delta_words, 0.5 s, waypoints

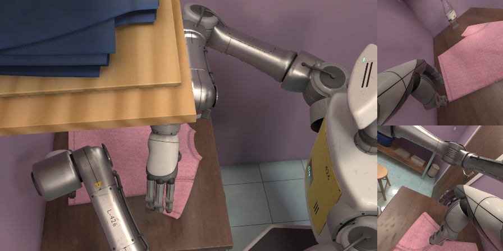R -37 877 530, 0 100 0, -15 0 -99, 89, tips 10 -2 134, 25 103 135, 6 105 135, -11 105 131. L -272 893 546, -6 100 -1, 31 1 -95, 31, tips 15 -27 134, 25 -74 135, 6 -75 135, -11 -75 131. Base. Camera 1150, 1 77 63, 100 -1 0

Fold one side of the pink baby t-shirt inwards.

R right 1 down 16 near 2 cw 2 close 38t503520500i500479500m500478500r500478500 L down 12 near 1 tipright 1 open 1t500500500i500500500m500501500r500500500 B500500500
